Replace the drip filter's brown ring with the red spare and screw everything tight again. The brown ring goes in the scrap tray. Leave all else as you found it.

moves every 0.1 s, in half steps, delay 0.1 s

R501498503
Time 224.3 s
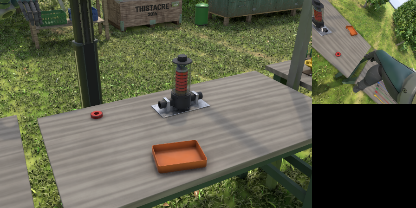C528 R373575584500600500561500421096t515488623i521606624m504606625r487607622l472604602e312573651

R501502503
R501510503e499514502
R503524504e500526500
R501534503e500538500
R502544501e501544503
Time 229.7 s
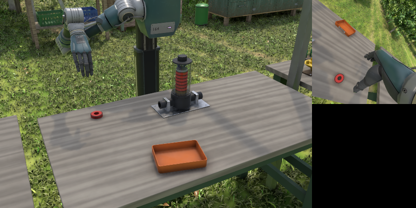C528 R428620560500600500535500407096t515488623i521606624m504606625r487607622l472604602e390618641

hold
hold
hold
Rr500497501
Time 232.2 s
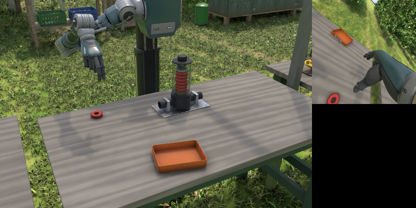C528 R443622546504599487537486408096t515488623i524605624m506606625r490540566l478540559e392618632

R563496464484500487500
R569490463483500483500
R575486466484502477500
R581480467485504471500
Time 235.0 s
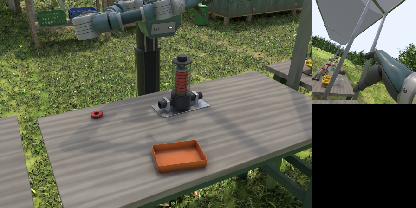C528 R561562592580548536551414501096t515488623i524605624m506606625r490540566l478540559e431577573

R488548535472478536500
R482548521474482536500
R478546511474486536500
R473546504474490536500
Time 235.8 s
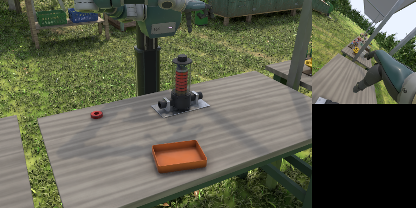C528 R550584597536591523581458541096t515488623i524605624m506606625r490540566l478540559e433551577

R467522478483504528500
R467516480486504526500e499460520
R469514481486504524500
R473510481487504520500
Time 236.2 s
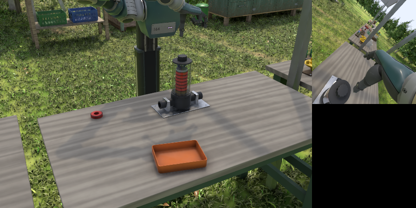C528 R541589591516598511588480543096t515488623i524605624m506606625r490540566l478540559e432543581

R476506484489504516500
R480504487491504515500
R484504489494502511500
R489502494495502507500
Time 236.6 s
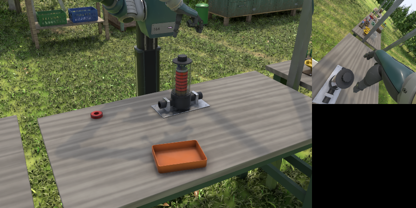C528 R535591587504600502591496542096t515488623i524605624m506606625r490540566l478540559e432538584

R494500499
R498500502
R500500502500500502500
R502500502
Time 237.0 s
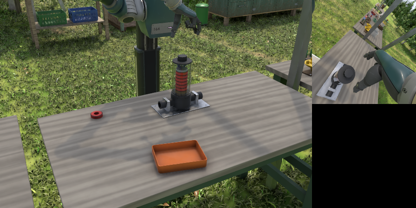C528 R533592586501600500591499541096t515488623i524605624m506606625r490540566l478540559e431537584

hold
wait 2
R501498504
R503498507
hold
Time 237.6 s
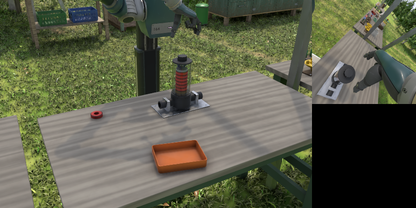C528 R533592586500600500591500541096t515488623i524605624m506606625r490540566l478540559e431537584

hold
hold
R501508504t500502501i500495501m500498500
R501518504t500507501i500489501m500492500
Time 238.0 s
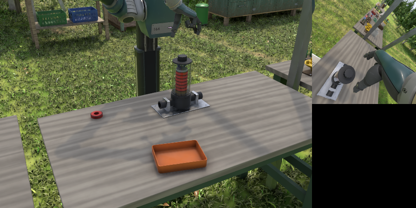C528 R533592586500600500591500541096t515488623i524605624m506606625r490540566l478540559e432537584

R500522502t500511501i500486501m500488500
R500520502t500512501i500488500m500488500
R502520502t500512500i500489500m500488500
R502520502t500512500i500496500m500488500
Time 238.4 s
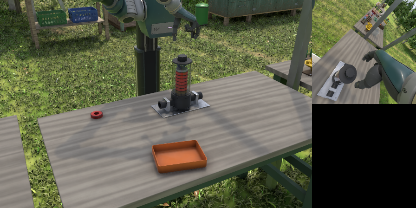C528 R533596586500600500591500541076t515500625i524589626m506594625r490540566l478540559e432538584

R502520502t500505500i500496500m500495500
R501520504t500505500i500497500m500495500
R501520504t500503500i500498500m500499500
R502520502t500513499i499495500m500494499r500501498l501500498
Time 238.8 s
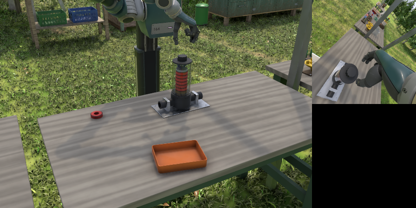C528 R533601586500600500591500541060t515509624i524584626m506585625r490540566l478540559e432540583

R502520502t500502500i500499500m501498500r500501500l500499500
R502520502t500508499i500494499m500494499r500500499l500500499e502502498
R502520502t500495501i500501500m500501501r500500501l500500501
R501520504t500496500
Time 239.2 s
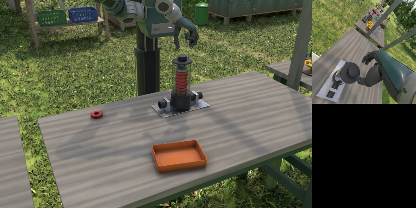C528 R533605586500600500591500541048t515516624i524579625m506580625r490540565l478539559e432541582

R501520504
R502518502m500501500
R502512502498500500500
hold
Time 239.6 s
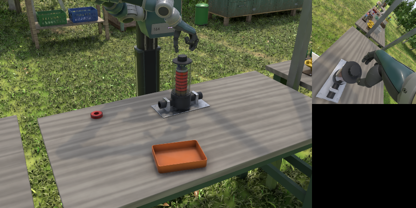C528 R533609586500600500591500541056t515511624i523582626m506582626r490541566l479539559e433541581

hold
hold
R494508511t500503500i500498500m500497500
R489518518t500504500i500499500m500498500
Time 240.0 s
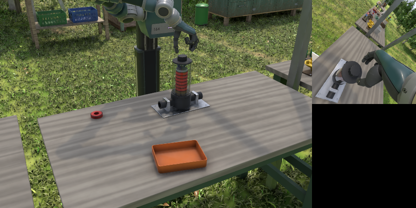C528 R533609586500600500591500541056t515511624i523582626m506582626r490541566l479539559e433541581

R489524518t501514499i500494500m500493499r500500498l500500499
R494526513t500502500i500499500m500499500r500499500l500499500
R499532506t500510499i500494499m500494499r500500499l500500499
R502532502t499495500i500500499m500501500r500500501l500500501
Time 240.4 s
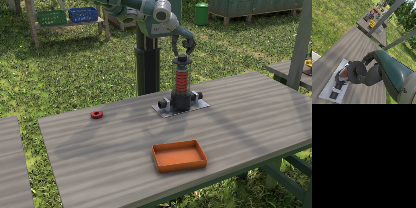C528 R531615589500600500591500541044t516519624i523578626m506578625r490540565l479539559e432543581

R502522502
Rt500494501i500502501
hold
R501498504500502500500
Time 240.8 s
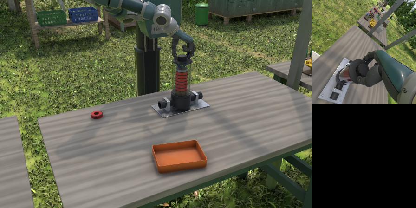C528 R531619589500600500591500541048t515515624i523578625m506578625r490540566l478539560e432544580

hold
R502500502500500500500
hold
hold
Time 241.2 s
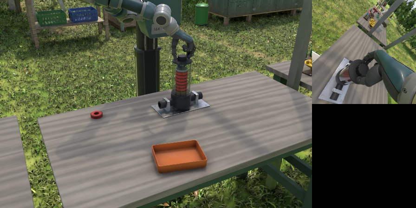C528 R531619589500600500591500541048t515515625i523578626m506578625r490540566l478539560e432544580

R502498502500496500500t500504499i500496499m500498500
R502498502500492500500t500510499i500491499m500492500
R502500502500490500500t500513500i500488500m500488500
R499500504500488500500t500504500i500499500m500499500
